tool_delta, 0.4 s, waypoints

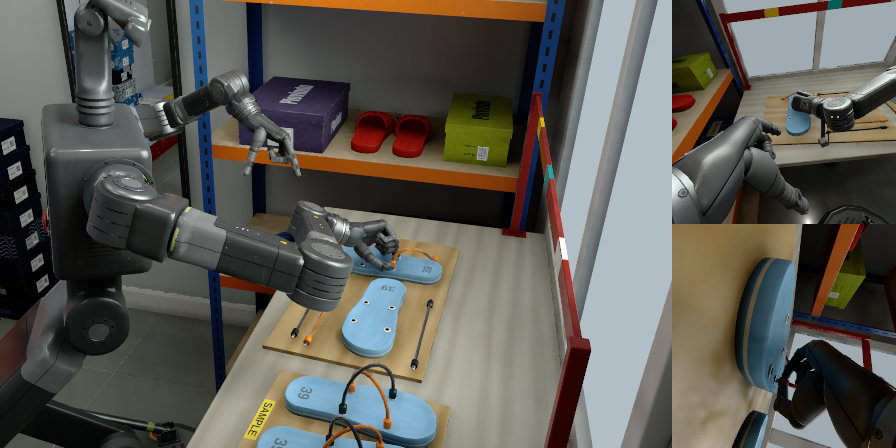R 152 725 1233, 75 51 -42, 52 -6 85, 1, tips 17 35 107, 18 57 108, 6 45 63, -10 43 56, -22 41 51. L -129 578 1388, 1 87 -50, -100 0 -2, 72, tips 15 12 123, 15 -105 124, 6 -43 74, -10 -40 66, -22 -39 59. Base. Camera 766, 1 45 89, 100 -3 0

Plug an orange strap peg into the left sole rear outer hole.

R506498504499500502499t504519488i505481486m500500500r499500500l500500500 L500500500500500500500t500500500i500500501m500500500r500500500l500500500 B500500500
